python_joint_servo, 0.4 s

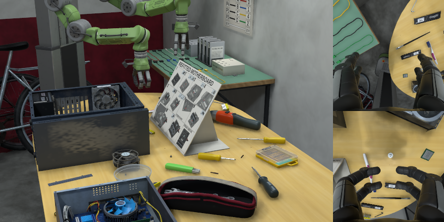R joints -10 -6 29 72 142 115 15, 463 -131 104, 0 0 -100, -73 69 0, 30, tips 18 -23 131, 18 23 131, -18 23 131, -18 -22 131. L joints -5 0 54 51 131 133 -119, 542 153 235, 0 0 -100, 26 -97 0, 126, tips 18 74 147, 18 -74 147, -18 -74 147, -18 74 147. Torso joints 842. Base. Camera 1555 -2006 759, -43 84 -34, 89 45 -2
right.servo_j([-0.177, -0.111, 0.507, 1.251, 2.474, 2.010, 0.268])
right.gripper.move(0.030)
right.move_thumb(0.018, -0.023, 0.131)
right.move_index(0.018, 0.023, 0.131)
right.move_middle(-0.018, 0.023, 0.131)
right.move_ring(-0.018, -0.022, 0.131)
left.servo_j([-0.090, 0.004, 0.945, 0.891, 2.285, 2.326, -2.077])
left.gripper.move(0.126)
left.move_thumb(0.018, 0.074, 0.147)
left.move_index(0.018, -0.074, 0.147)
left.move_middle(-0.018, -0.074, 0.147)
left.move_ring(-0.018, 0.074, 0.147)
torso.move(0.842)
base.move(0.000, 0.000, 0.000)

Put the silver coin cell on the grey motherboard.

right.servo_j([-0.178, -0.112, 0.507, 1.252, 2.474, 2.010, 0.268])
right.gripper.move(0.031)
right.move_ring(-0.018, -0.023, 0.131)
left.servo_j([-0.090, 0.002, 0.947, 0.892, 2.284, 2.327, -2.078])
base.move(-0.001, -0.009, 0.023)
